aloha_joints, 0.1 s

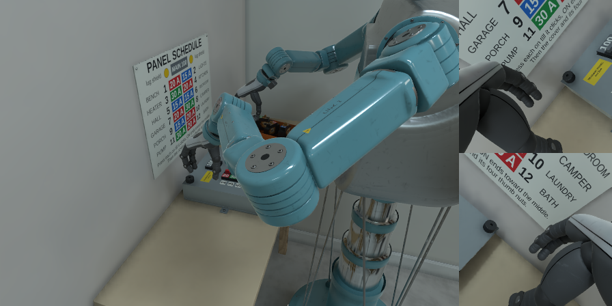R joints 42 43 -56 119 26 -83 59, 458 -187 170, 0 0 -100, 100 0 0, 60, tips 15 9 124, 24 84 125, 6 85 125. L joints 56 53 -73 118 36 -66 56, 456 193 171, 0 0 -100, -98 22 0, 60, tips 15 -9 124, 24 -84 125, 6 -84 125. Torso joints 451. Base. Camera 137 806 631, 32 -80 -51, -94 -35 -3
[0.985, 0.927, -1.268, 2.065, 0.629, -1.154, 0.978, 0.62, 0.015, -0.009, 0.124, 0.024, -0.084, 0.125, 0.006, -0.084, 0.125, 0.739, 0.757, -0.970, 2.069, 0.451, -1.447, 1.034, 0.63, 0.015, 0.009, 0.124, 0.024, 0.084, 0.125, 0.006, 0.085, 0.125, 0.451, 0.000, 0.000, 0.000]

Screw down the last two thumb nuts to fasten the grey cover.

done
